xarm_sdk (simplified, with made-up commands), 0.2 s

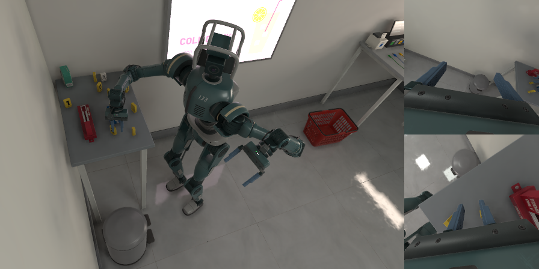R 466 -179 92, 15 23 -96, 85 -52 0, 34. L 269 464 411, 84 -6 -55, -5 -100 3, 110. Base. Camera 826 733 1298, -48 -42 -77, -79 59 17
right.set_servo_cartesian([465.8, -179.1, 92.3, 179.8, -16.1, 58.4])
right.set_gripper_position(265)
left.set_servo_cartesian([268.9, 464.2, 410.9, 177.3, -56.9, -0.7])
left.set_gripper_position(850)
base.move(0.0, 0.0, 0.0)

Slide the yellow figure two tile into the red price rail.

right.set_servo_cartesian([467.0, -184.7, 93.3, 179.9, -16.6, 41.9])
left.set_servo_cartesian([268.8, 464.2, 411.0, 177.3, -56.9, -0.7])
base.move(0.1, -0.2, 0.0)
